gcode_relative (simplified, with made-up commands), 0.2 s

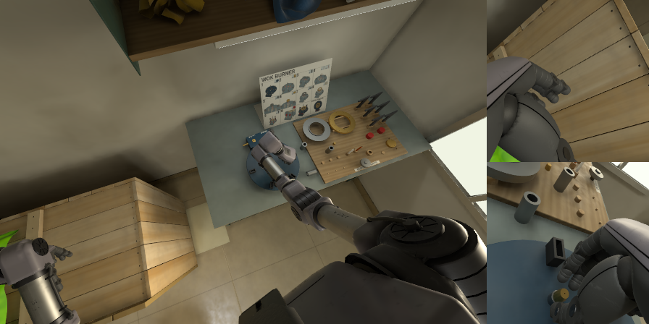R 403 -408 67, 1 0 -100, -60 -80 0, 22, tips 15 28 124, 22 65 125, 5 65 125, -11 40 66, -27 38 59. L 410 524 292, -54 21 -81, -84 -13 52, 96, tips 15 12 123, 26 -105 124, 5 -106 125, -16 -106 122, -40 -102 103. Base. Camera 208 -29 943, 31 -19 -93, -53 -85 0

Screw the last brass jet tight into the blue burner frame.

T1 G91 G1 X3.1 Y-7.6 Z14.7 A0.0 B0.0 C6.0 S27.2
T1 M100 (thumb) -0.1 -3.1 0.0
T1 M100 (index) 0.3 2.9 0.0
T1 M100 (middle) 0.0 3.3 0.0
